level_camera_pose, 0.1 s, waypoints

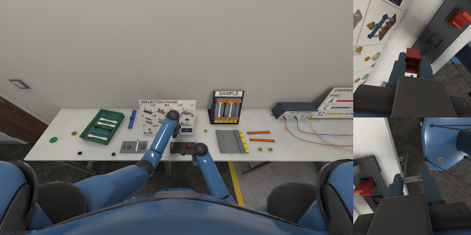R 120 813 223, 0 100 0, 0 0 -100, 38. L -20 774 409, 0 100 0, 38 0 -92, 26. Base. Head 0 54. Camera 897, 0 81 59, 100 0 0
R530703306500600500500500400038 L495693352500600500538500408026 B500500500 E500500

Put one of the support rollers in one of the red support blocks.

R530703306500600500500500400000 L502697342500600500510499401000 B500499500 E501500
